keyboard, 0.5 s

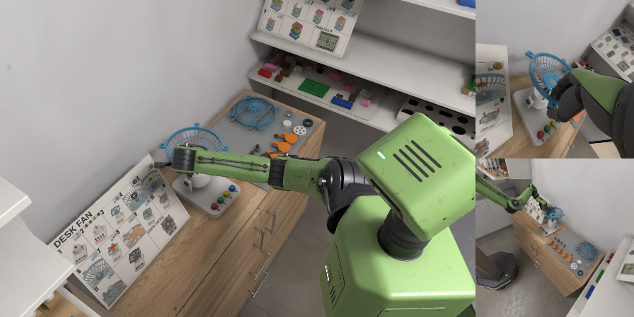R -150 1005 852, 1 100 8, 6 -8 99, 21, tips 15 28 124, 24 63 125, 7 64 125, -11 43 56. Base. Camera 2041, 1 74 67, 100 -1 0

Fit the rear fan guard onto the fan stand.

> d4 f15 w1 k1 q2 l2 x15
